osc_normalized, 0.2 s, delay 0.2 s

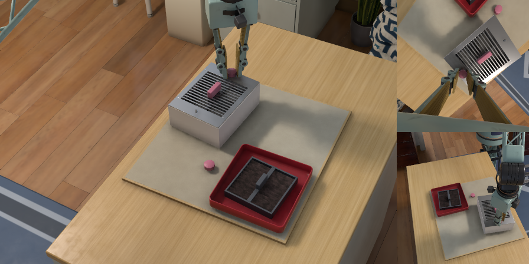R 974 -305 917, 0 0 -100, -62 79 0, 26. Camera -131 -905 2001, 58 38 -73, 50 -86 -5

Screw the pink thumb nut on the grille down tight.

[0.000, 0.000, 0.000, 0.000, 0.000, 0.000, 0.55]
